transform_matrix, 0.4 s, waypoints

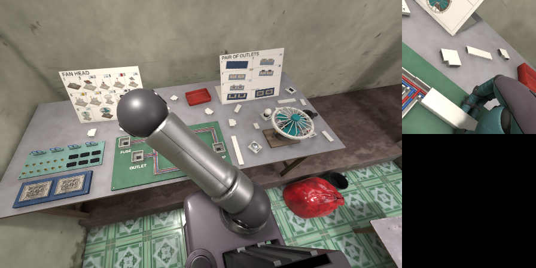R 532 217 852, 0 0 -100, 100 6 0, 20, tips 14 25 124, 23 60 124, 6 59 124, -10 43 57, -22 42 52. Base. Camera 9 141 1608, 54 -11 -83, -20 -98 0
matrix: -0.064 0.998 -0.001 0.532 0.998 0.064 0.000 0.217 0.000 -0.001 -1.000 0.852; gripper: 0.020; thumb: 0.014 0.025 0.124; index: 0.023 0.060 0.124; middle: 0.006 0.059 0.124; ring: -0.010 0.043 0.057; little: -0.022 0.042 0.052
base: 0.000 0.000 0.000

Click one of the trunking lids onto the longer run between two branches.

matrix: -0.072 0.997 -0.001 0.530 0.997 0.072 -0.009 0.216 -0.009 -0.002 -1.000 0.838; gripper: 0.005; thumb: 0.023 0.081 0.092; index: 0.019 0.034 0.112; middle: 0.004 0.033 0.109; ring: -0.010 0.043 0.056; little: -0.022 0.042 0.051
